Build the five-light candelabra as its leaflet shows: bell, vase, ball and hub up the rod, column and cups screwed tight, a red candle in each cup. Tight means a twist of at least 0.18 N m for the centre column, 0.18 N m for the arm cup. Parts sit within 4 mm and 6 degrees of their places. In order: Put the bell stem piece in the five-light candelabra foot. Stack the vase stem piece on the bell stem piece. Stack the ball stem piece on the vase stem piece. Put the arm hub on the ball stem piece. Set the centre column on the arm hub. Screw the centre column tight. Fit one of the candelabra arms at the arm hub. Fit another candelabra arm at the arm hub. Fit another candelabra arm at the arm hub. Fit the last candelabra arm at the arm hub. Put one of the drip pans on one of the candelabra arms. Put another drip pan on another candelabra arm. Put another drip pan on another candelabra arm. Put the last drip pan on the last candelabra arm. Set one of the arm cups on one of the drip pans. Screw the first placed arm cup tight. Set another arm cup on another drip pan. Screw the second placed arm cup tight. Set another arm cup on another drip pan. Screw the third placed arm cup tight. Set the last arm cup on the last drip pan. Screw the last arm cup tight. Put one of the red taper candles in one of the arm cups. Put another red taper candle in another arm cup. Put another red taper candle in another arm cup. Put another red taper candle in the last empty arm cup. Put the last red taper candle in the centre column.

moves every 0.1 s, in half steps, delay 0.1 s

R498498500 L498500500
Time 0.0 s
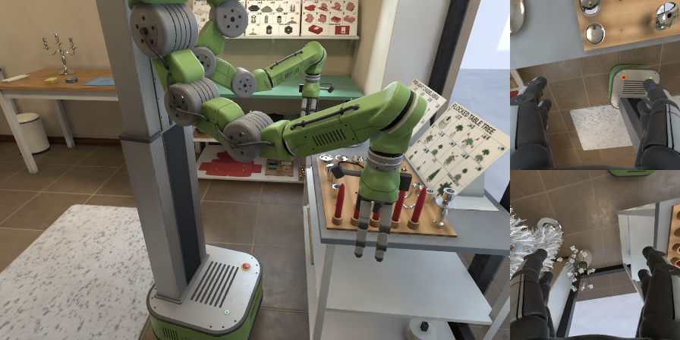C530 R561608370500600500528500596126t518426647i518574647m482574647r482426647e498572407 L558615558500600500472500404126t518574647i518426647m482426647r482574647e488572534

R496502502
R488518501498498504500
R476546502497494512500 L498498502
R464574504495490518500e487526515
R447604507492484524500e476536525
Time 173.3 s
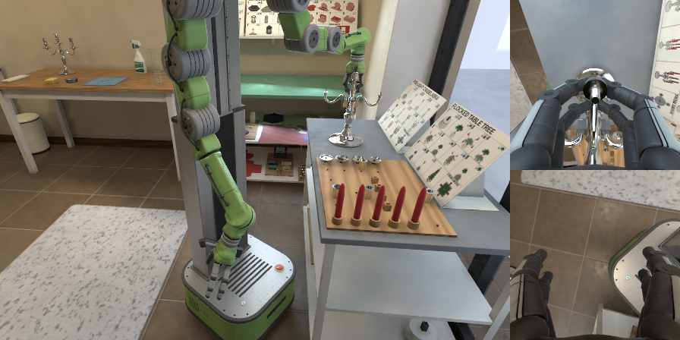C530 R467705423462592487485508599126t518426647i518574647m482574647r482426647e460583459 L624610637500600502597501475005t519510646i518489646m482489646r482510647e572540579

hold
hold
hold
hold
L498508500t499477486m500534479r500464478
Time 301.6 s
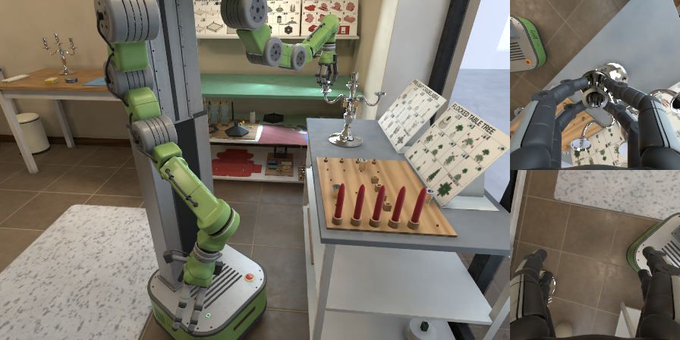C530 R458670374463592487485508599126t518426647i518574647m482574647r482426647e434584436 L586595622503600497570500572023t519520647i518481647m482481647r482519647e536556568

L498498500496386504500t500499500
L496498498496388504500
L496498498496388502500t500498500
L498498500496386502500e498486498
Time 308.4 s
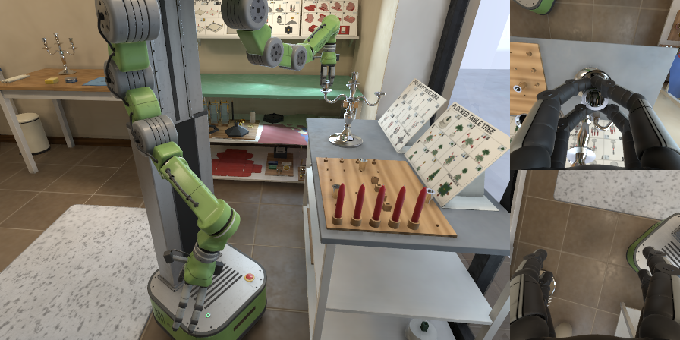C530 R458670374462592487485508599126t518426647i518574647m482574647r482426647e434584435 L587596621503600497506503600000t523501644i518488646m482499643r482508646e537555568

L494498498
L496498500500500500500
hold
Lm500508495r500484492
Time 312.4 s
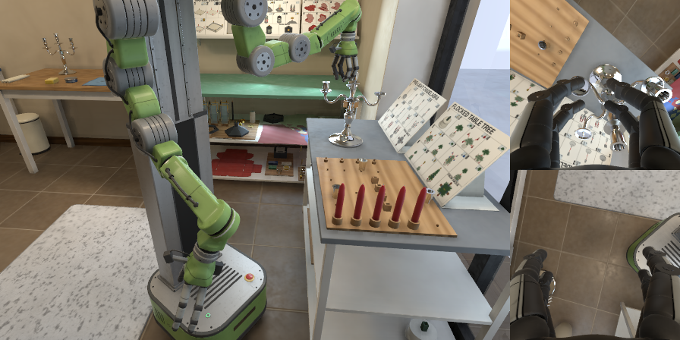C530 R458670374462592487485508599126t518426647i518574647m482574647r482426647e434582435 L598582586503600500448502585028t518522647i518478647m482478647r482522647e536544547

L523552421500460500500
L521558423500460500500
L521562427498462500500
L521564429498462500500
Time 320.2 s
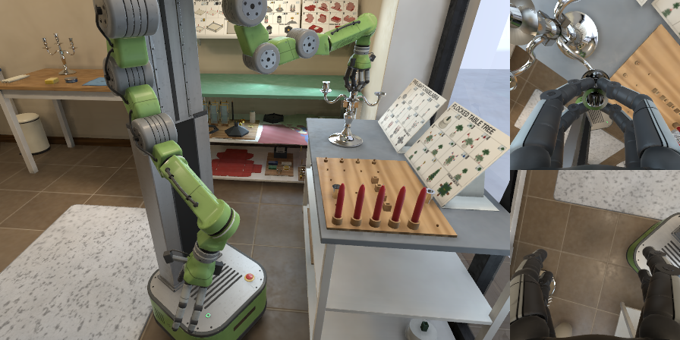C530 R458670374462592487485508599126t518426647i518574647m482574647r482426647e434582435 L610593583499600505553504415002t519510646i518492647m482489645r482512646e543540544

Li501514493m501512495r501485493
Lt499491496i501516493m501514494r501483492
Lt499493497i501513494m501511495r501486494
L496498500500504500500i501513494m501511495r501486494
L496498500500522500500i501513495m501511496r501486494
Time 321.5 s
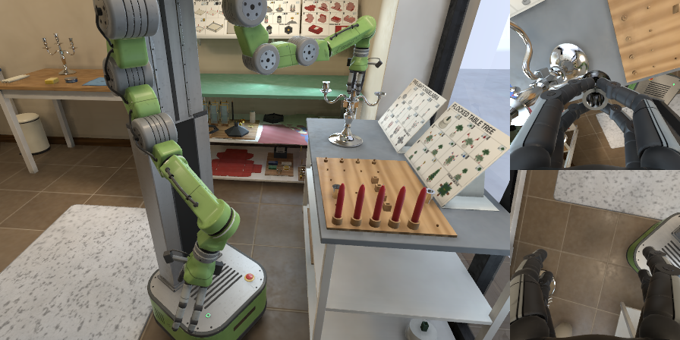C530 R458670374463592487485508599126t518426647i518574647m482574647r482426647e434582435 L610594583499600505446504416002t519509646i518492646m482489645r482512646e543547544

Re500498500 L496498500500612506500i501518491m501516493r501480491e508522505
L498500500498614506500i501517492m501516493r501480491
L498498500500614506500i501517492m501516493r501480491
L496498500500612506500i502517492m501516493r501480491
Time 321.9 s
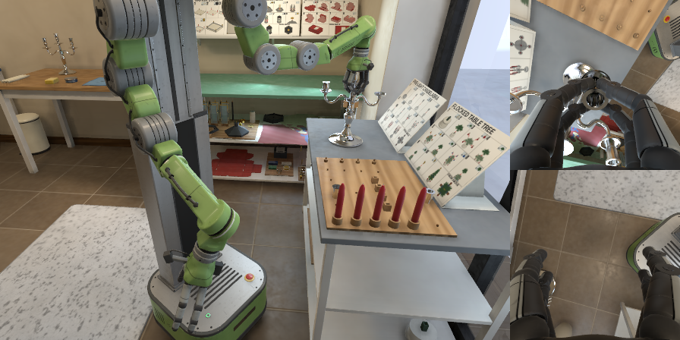C530 R458670374462592487485508599126t518426647i518574647m482574647r482426647e434582435 L610594583499600504402500483001t519509645i518492646m482489645r482512646e544551545

L498500500500612506500i502517492m502516493r501480490
L498500500500614506500i502517492m502516493r502480490
L496500500500614504500i502517492m502515493r502480490
L496498502500614504500i502517492m502515493r502480491
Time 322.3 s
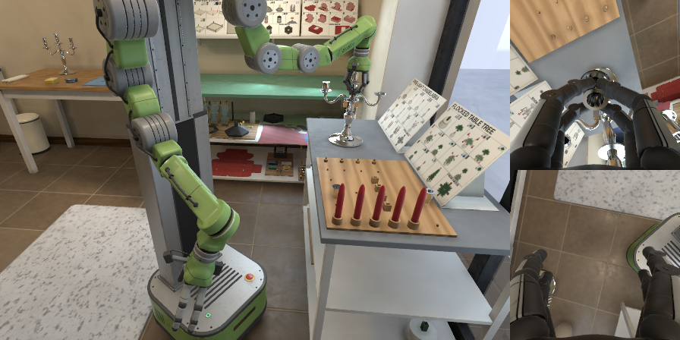C530 R458670374463592487485508599126t518426647i518574647m482574647r482426647e434582435 L610594583499600505420496560001t519509645i518492646m482489645r482512646e545554545

L498498502500614506500i502517492m502516493r502480491e504502502
Re498506502 L498498500500614506500i502517492m502516493r502480491e504494500
L498500500500614506500i502517492m502516493r502480490
L496500500500614506500i502517492m502516493r502480490e500502500
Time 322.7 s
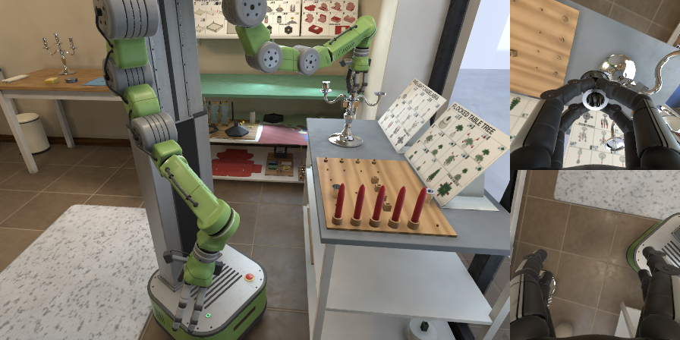C530 R458670374463592487485508599126t518426647i518574647m482574647r482426647e434582435 L610594583499600505489495599001t519509645i518492646m482489645r482512646e546555545

L498498502500614504500i502517492m502516493r502480490
L498500500500614504500i502517492m502516493r502480490e500500500
Re500502500 L496500500500612504500t499492496i501513494m501512495r501485493
L496500500500614506500t500497499i500505498m500504498r500495498e502500500
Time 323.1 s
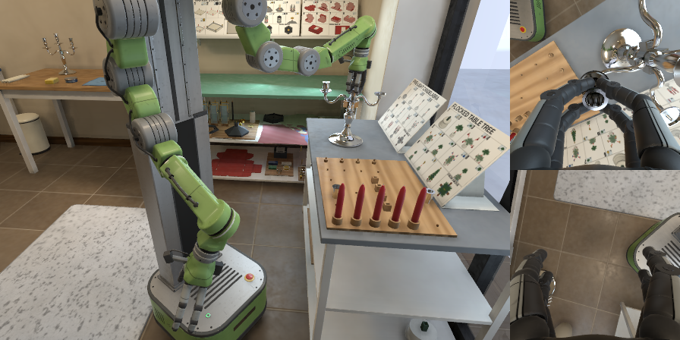C530 R458670374462592487485508599126t518426647i518574647m482574647r482426647e434582435 L610594583499600505565497576001t519509645i518492646m482489645r482511646e546555545

Re498504502 L496500500500602506500t500501500i500499500m500499500r500501500
L498498500500546502500t500502500i500499500m500499500r500501500e500496500
Re498506502 L498500500500482498500t500502500i500499500m500498500r500501500
L498498502500428496500t500503500i500498500m500498500r500502500
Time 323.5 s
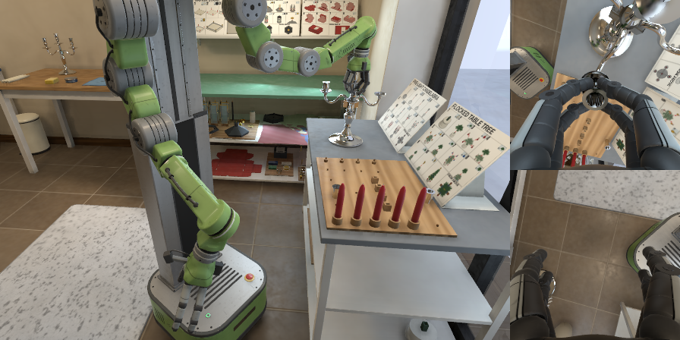C530 R458670374462592487485508599126t518426647i518574647m482574647r482426647e434582435 L610595583499600504597500522005t519510646i518490647m482488645r482513646e546556545

L496500500500398496500t499506500i500493500m500494500r500506500
L496496500502388494500t499509500i500489499m500491500r500508500
L496496500502386494500i500488499m500490501r500508500
L496496500500386494500t500504501i500494500m500496501r500503500
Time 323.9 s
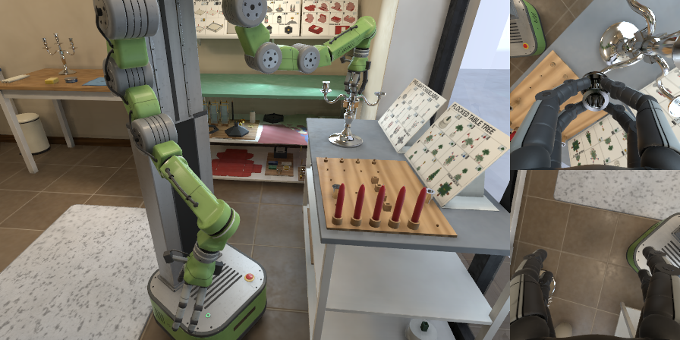C530 R458670374462592487485508599126t518426647i518574647m482574647r482426647e434582435 L610595583499600505565497576016t519516646i518485646m482483645r482518646e545553545

L498496500500386494500i500499501m500501501r500500501
L498498500500388494500
L498498498500386494500
L496498500500386496500i500501500r500499500
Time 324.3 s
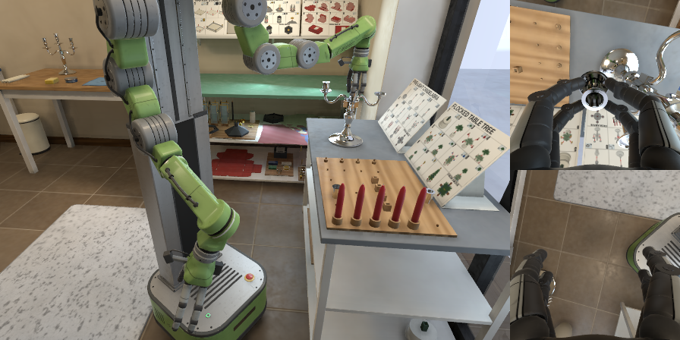C530 R458670374462592487485508599126t518426647i518574647m482574647r482426647e434582435 L610594583499600505489495599025t519520647i518479647m482479646r482521647e544548544

L496496500500386496500
L498496500500388494500
L498496500502388494500e498486500
L496496500500386494500
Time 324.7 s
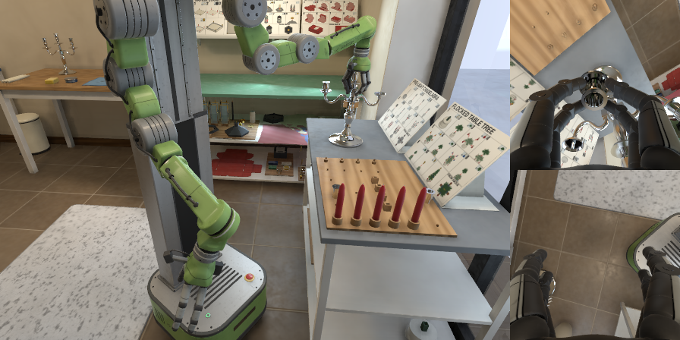C530 R458670374462592487485508599126t518426647i518574647m482574647r482426647e434582435 L610594583499600504420496560025t519520647i518480647m482480646r482520647e543544544

L496498500500386494500e500490500
L496498500500386494500
L498498500500388494500e500492500
L498496500500388494500e502500500
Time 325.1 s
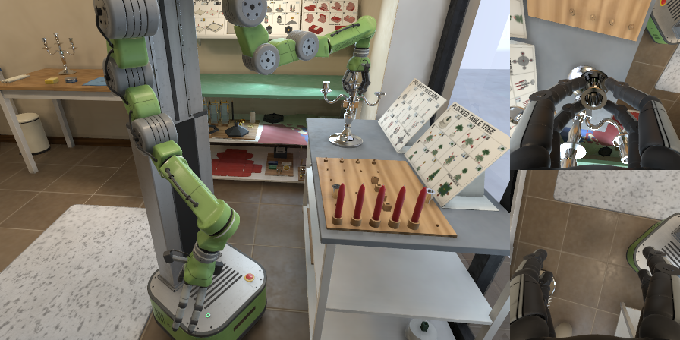C530 R458670374462592487485508599126t518426647i518574647m482574647r482426647e434582435 L610594583499600504402500482025t519520647i518480647m482480646r482520647e543541544

L496498500500386496500e502506500
L496496500500386496500e502500500
L498496500502386494500e500498500
L498496500502386494500e500498500
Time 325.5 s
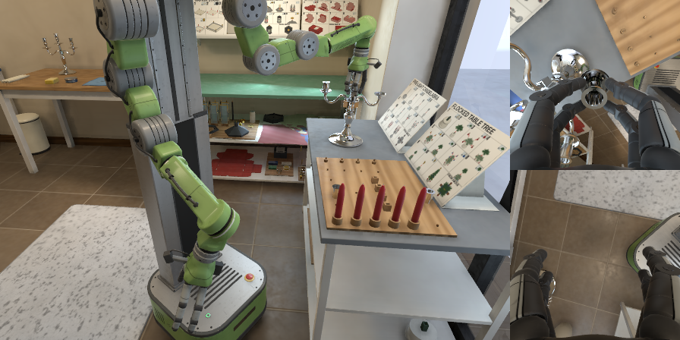C530 R458670374463592487485508599126t518426647i518574647m482574647r482426647e434583435 L610594583499600504446503416025t519520647i518480647m482480646r482520647e543541544

L496498500500388494500t500497500i500503500m500502500r500496500e500504500
L496498500500386494500t500494500i500506500m500505500r500494500
Re500500500 L496498500500398496500e500500500
L498496500500454498500t500494500i500506500m500505500r500494500
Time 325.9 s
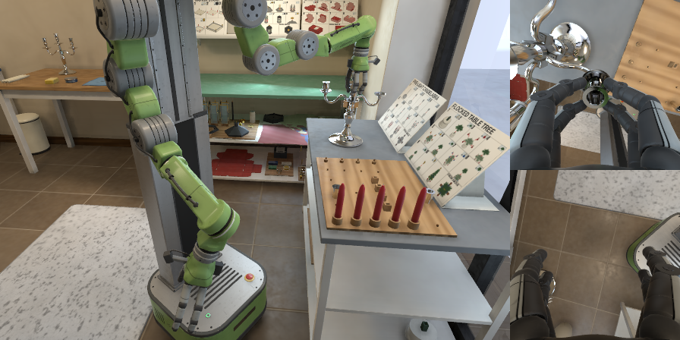C530 R458670374463592487485508599126t518426647i518574647m482574647r482426647e434583435 L610594583499600504525504403020t519518647i518482647m482482646r482518647e543540544

L498498500500520500500t500494500i500506500m500505500r500494500
L498498500500572502500t500494500i500506500m500505500r500494500
L496498500500600504500t500494499i500501499m500499500r500499499
L496498500500612504500t499493499
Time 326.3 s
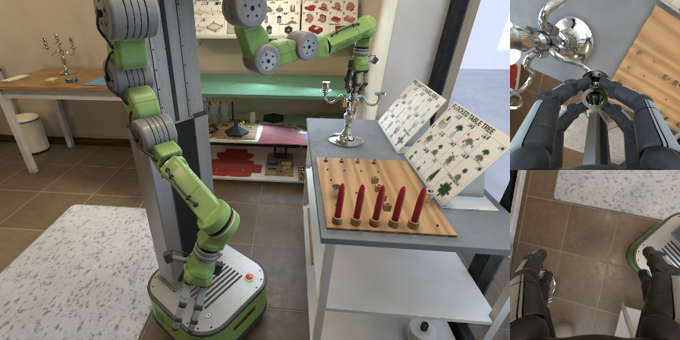C530 R458670374462592487485508599126t518426647i518574647m482574647r482426647e434583435 L610594583499600504523504403009t519512647i518487648m482486647r482513648e543542544

L496500500500614506500t499497499i500504498m500503499r500496498
L498500500500614506500t499494497i500512496m500511496r500488496
L498498500500614506500t500490495i500519493m500519493r500480493
L498498500500614504500t500487493i500522490m500523490r500476489
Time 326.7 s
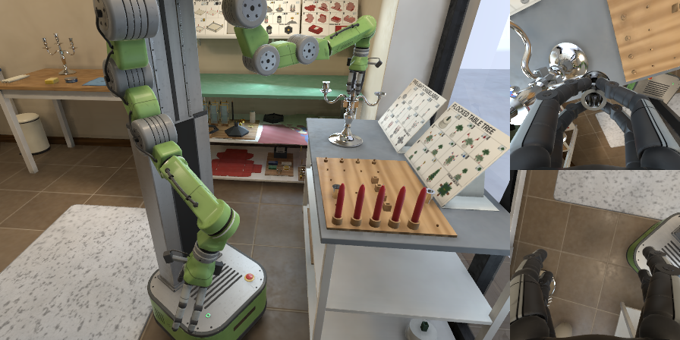C530 R458670374463592487485508599126t518426647i518574647m482574647r482426647e434583435 L610594583499600505446503416004t519508647i518489646m482485647r482513647e543545544

L498498500498612504500i500519491
L496498500498614506500
L498498500500614506500
L498498498500614504500
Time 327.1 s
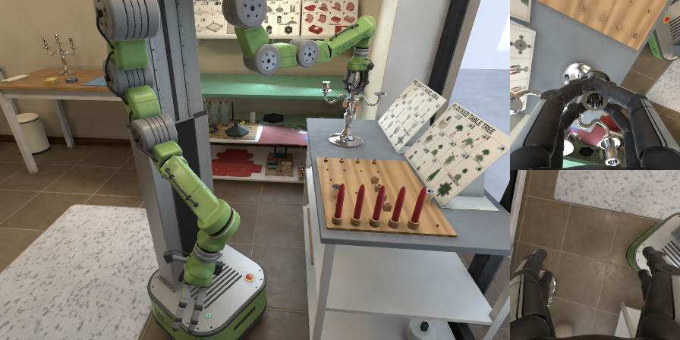C530 R458670374462592487485508599126t518426647i518574647m482574647r482426647e434583435 L610594583499600504402500482000t520503644i518494645m482487646r482513647e544548545

L496498498498614504500
L496498500498614506500
L496498500500614506500
L498498500500612506500
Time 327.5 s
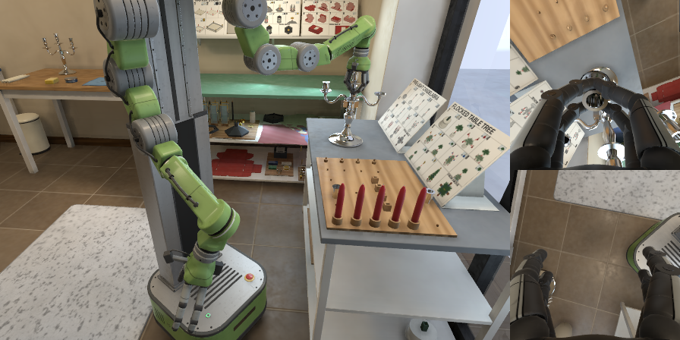C530 R458670374462592487485508599126t518426647i518574647m482574647r482426647e434583435 L610594583499600505420497560000t520503644i518494645m482488646r482513647e545552545

L498498500498612506500
L496498500498614506500
L496498500500614506500e500502500
L496498498500614506500
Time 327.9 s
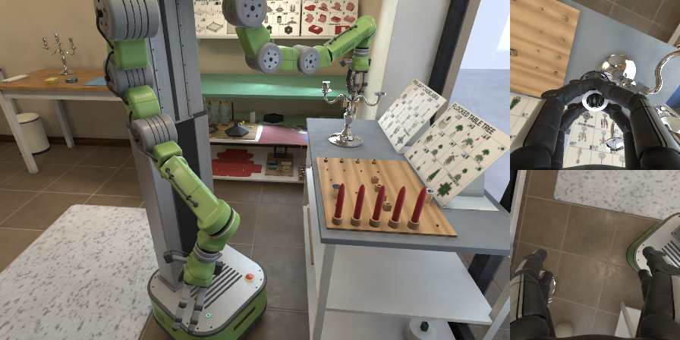C530 R458670374462592487485508599126t518426647i518574647m482574647r482426647e434583435 L610594583499600504489496599000t520503644i518494645m482488646r482513647e545555545

L496498498500614506500e502498500
L496496500500614506500
L496496500500614506500i500515492m500520491r500477489e504502500
L496496498500614504500t499499499i500508496m500513494r500483493e502498498
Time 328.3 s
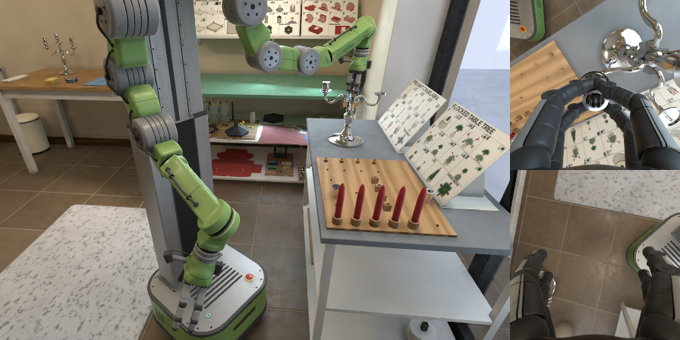C530 R458670374462592487485508599126t518426647i518574647m482574647r482426647e434582435 L610595583499600504565497576000t520503644i518495645m482488646r482513647e545555545

Re500502502 L496496498500606504500t499509501i500495499m500502498r500497497
L496496498502568504500t499516502i500487501m500493500r500506499
L496496498502526502500t499516503i500485502m500491501r500506499
Lt499514502i500485502m500491501r500506500
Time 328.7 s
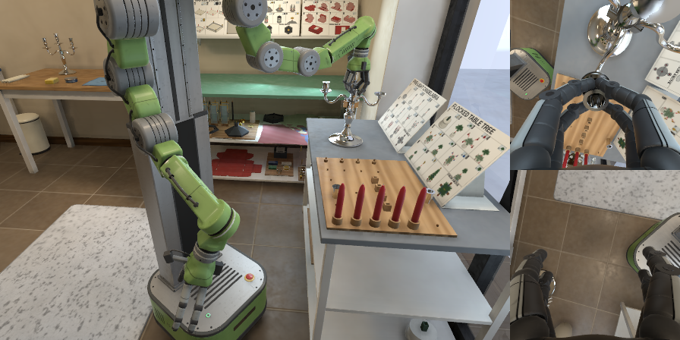C530 R458670374463592487485508599126t518426647i518574647m482574647r482426647e434582435 L610595583499600504599500516003t520510645i518491645m482487646r482515647e546556546

Lt499506501i500492501m500495500
L498498500500496500500t499501500i500498500m500499500r500501500
L498498502500478498500t500498500
L498498502500454496500i500502500
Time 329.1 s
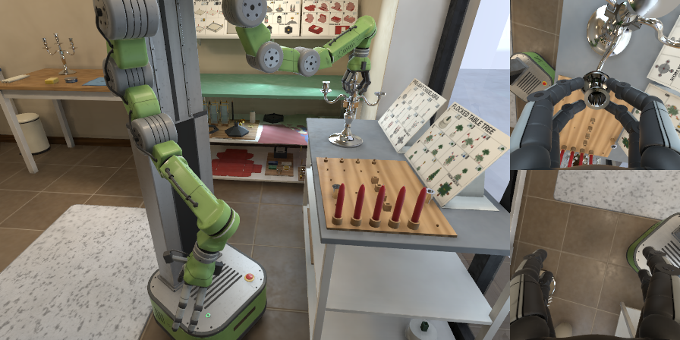C530 R458670374463592487485508599126t518426647i518574647m482574647r482426647e434582435 L610594583499600504599501515029t518522647i518478647m482479646r482521647e546556545

L496498500500424496500
L496498498500400496500
L496498498500390496500
L496496500502386496500
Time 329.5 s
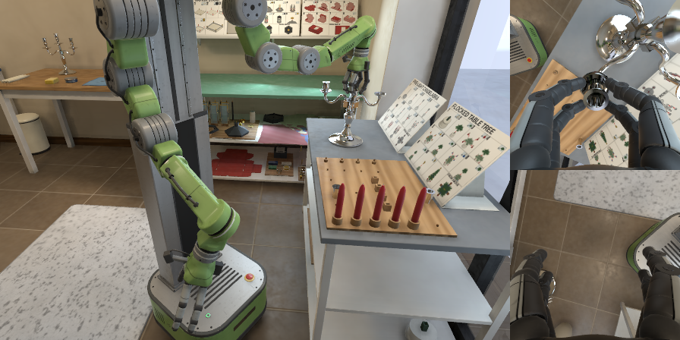C530 R458670374462592487485508599126t518426647i518574647m482574647r482426647e434582435 L610594583499600504579498561025t519520647i518480646m482480647r482521647e545554545

L496498500502386496500
L498498500500388494500
L498498500500388494500
L496498502500386494500
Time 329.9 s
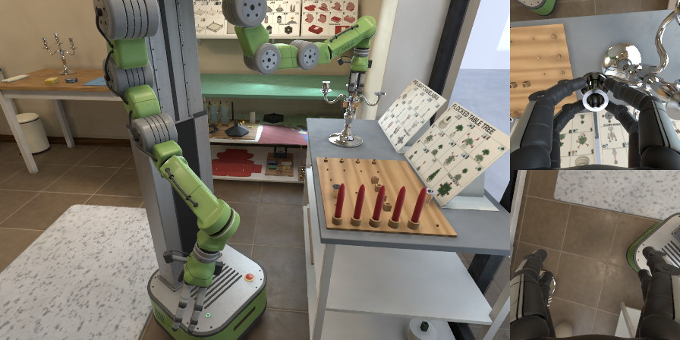C530 R458670374462592487485508599126t518426647i518574647m482574647r482426647e434582435 L610594583499600505510496599025t519520647i518480646m482480647r482521647e544549544

L496498500500386494500
L496496500500386494500
L498496500500386496500
L498498500500388496500
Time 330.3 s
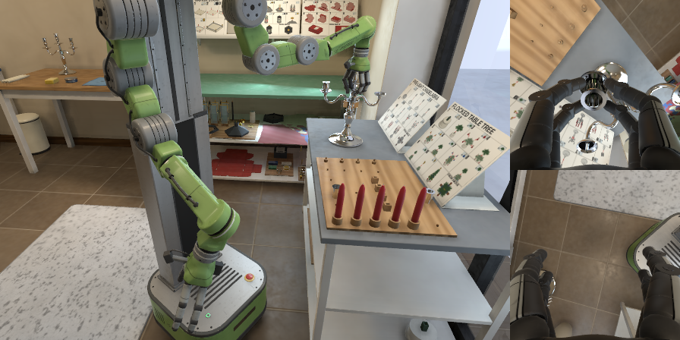C530 R458670374462592487485508599126t518426647i518574647m482574647r482426647e434582435 L610594583499600504434496575025t519520647i518480646m482480647r482521647e543545544

L498498500502388494500
L496498500502386494500e498490498
L496496500500386494500e500498500
L498496500500388494500e502502502
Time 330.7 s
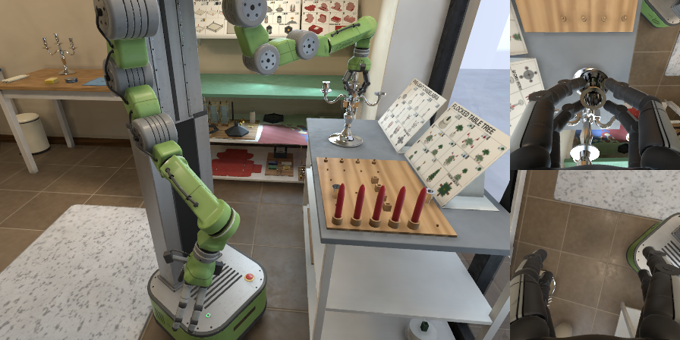C530 R458670374462592487485508599126t518426647i518574647m482574647r482426647e434582435 L610594583499600505400499502025t519520647i518480646m482480647r482521647e543541544

L498498500500388494500e502500500
L498498500500386494500e500500500
L496498500500386494500e500498500
L496498500500386494500e500504500
